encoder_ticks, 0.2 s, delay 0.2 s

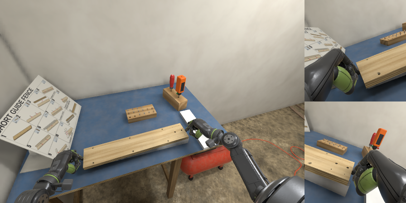R joints -14 27 27 97 80 -39 -32, 449 -424 857, 51 33 -80, 86 -15 49, 0, tips 21 44 80, 17 50 125, 6 44 74, -10 40 66, -23 39 60. L joints 10 21 -23 97 34 -29 12, 538 87 855, 36 -48 -80, -87 14 -47, 0, tips 21 -44 80, 18 -44 123, 6 -44 75, -10 -40 66, -22 -38 59. Torso joints 467. Base. Camera 98 -41 1447, 69 -35 -63, -45 -89 0
1887,2355,2357,3147,2959,1600,1685,0,21,44,80,17,50,125,6,44,74,-10,40,66,-23,39,60,2167,2285,1782,3153,2433,1715,2184,0,21,-44,80,18,-44,123,6,-44,75,-10,-40,66,-22,-38,59,467,0,0,2048

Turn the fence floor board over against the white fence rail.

1893,2369,2362,3131,2990,1581,1670,0,21,45,80,17,54,126,6,44,74,-10,41,66,-23,39,60,2173,2307,1771,3150,2470,1725,2180,0,21,-44,81,18,-45,124,6,-43,75,-10,-40,67,-22,-38,60,467,0,0,2048
